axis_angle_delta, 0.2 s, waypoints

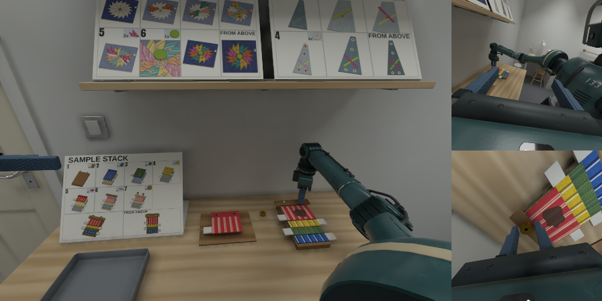R 421 -640 69, -1 2 -100, -53 85 2, 34. L 397 61 414, -39 -92 -7, -92 39 3, 110. Base. Camera 106 -52 535, 76 -51 -39, -56 -83 0

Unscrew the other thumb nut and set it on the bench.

right position: 0.0 0.0 0.0; rotation: -0.06 -0.41 0.91 0.2; gripper: 2.0
left position: 0.0 0.0 0.0
base: 0.0 0.0 0.0
